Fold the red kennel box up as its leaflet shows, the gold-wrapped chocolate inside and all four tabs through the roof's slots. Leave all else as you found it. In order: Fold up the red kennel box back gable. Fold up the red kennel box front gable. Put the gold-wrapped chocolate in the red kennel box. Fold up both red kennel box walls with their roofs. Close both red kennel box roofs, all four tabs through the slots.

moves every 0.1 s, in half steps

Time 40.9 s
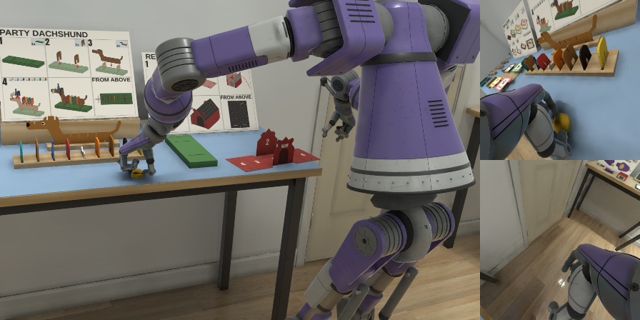C520 R588628684462592495575534557039t515509616i515584616m506543574r490540566e638590618 L437640590505600499597495476018t517477606i517432608m506456574r490460566e471547523

L500508500t499503500
Lt499500500i500503499m500500498r500499499
Lt500496499i501505498m500500497r500500497
Lm500500497
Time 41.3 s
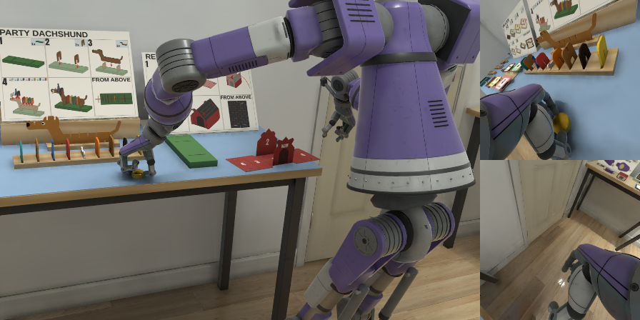C520 R588629684462592494575534557039t515509616i515584616m506543574r490540566e638590618 L437640590505600499597495476017t517477606i517433607m506456572r490460564e471548523

Lt501493498i501507498m500500497r500500497
Lm500500497r500500497
Lm500500497r500500497
L500502500t500495498m500500497r500500497
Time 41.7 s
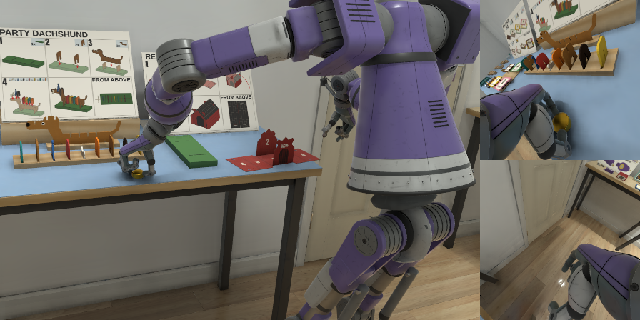C520 R588629684462592494575534557039t515509616i515584616m506543574r490540566e638590618 L437640590505600499597495476016t517476606i517433608m506456568r490460560e471548523

Lm500500497r500499497
L500502500498500499500
Lm500500497r499499498
hold
